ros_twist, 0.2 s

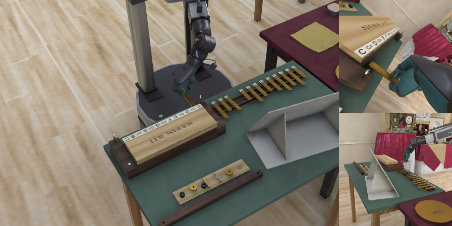R 542 -295 75, -1 0 -100, 1 -100 0, 13, tips 15 34 122, 23 63 123, 6 62 123, -8 29 64, -17 31 56. Base. Camera 1743 -938 1334, -64 30 -71, 48 87 -7

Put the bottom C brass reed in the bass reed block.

twist: {linear: {x: 0.000, y: 0.000, z: 0.000}, angular: {x: 0.00, y: 0.00, z: 0.00}}
gripper: {position: 0.000}
thumb: {thumb_x: 0.000, thumb_y: 0.000, thumb_z: 0.000}
index: {index_x: 0.000, index_y: 0.000, index_z: 0.000}
middle: {middle_x: 0.000, middle_y: 0.000, middle_z: 0.000}
ring: {ring_x: 0.000, ring_y: 0.000, ring_z: 0.000}
little: {little_x: 0.000, little_y: 0.000, little_z: 0.000}
cmd_vel: {linear: {x: 0.000, y: 0.000}, angular: {z: 0.00}}
